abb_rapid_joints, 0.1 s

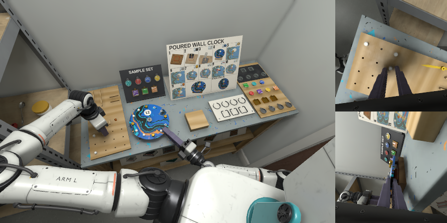R joints 48 0 -104 92 -55 -35 15, 336 309 42, 39 92 0, 0 0 -100, 6. L joints 47 119 -70 109 -77 66 -32, 224 586 31, 0 0 -100, 38 92 0, 24. Torso joints 346. Base. Camera 23 207 744, 51 16 -85, 36 -93 4
T_ROB_R: MoveAbsJ [48.1,-0.2,-103.6,92.4,-55.1,-34.9,14.6], vmax, fine, tool0;
T_ROB_R: g_MoveTo 5.8;
T_ROB_L: MoveAbsJ [47.0,119.3,-70.4,108.9,-76.5,66.2,-32.2], vmax, fine, tool0;
T_ROB_L: g_MoveTo 23.6;
Set_torso [345.6];
Set_base [0.0,0.0,0.0];

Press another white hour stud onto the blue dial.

T_ROB_R: MoveAbsJ [48.1,-0.3,-103.6,92.3,-55.2,-34.9,14.7], vmax, fine, tool0;
T_ROB_R: g_MoveTo 0.0;
T_ROB_L: MoveAbsJ [46.8,119.0,-70.9,108.9,-76.9,65.5,-31.9], vmax, fine, tool0;
T_ROB_L: g_MoveTo 0.0;
